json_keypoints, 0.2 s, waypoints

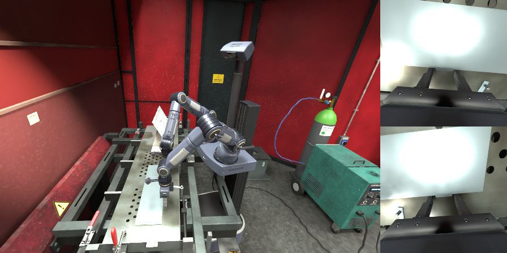R 441 65 72, 0 0 -100, -23 -97 0, 54. L 494 291 72, 0 0 -100, -22 -98 0, 53. Base. Camera 605 986 836, -29 -87 -41, -95 30 5
{"right": {"points": [441.8, 64.8, 192.0, 449.6, 101.0, 72.0, 432.9, 28.8, 72.0]}, "left": {"points": [494.2, 290.7, 192.0, 486.1, 255.1, 72.0, 502.3, 326.4, 72.0]}, "base": [0.0, 0.0, 0.000]}

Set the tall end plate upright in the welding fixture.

{"right": {"points": [443.5, 64.1, 189.3, 447.6, 84.3, 69.4, 438.5, 45.2, 69.2]}, "left": {"points": [495.0, 290.9, 189.2, 487.1, 254.7, 69.3, 503.4, 326.1, 69.1]}, "base": [0.2, -0.4, 0.000]}
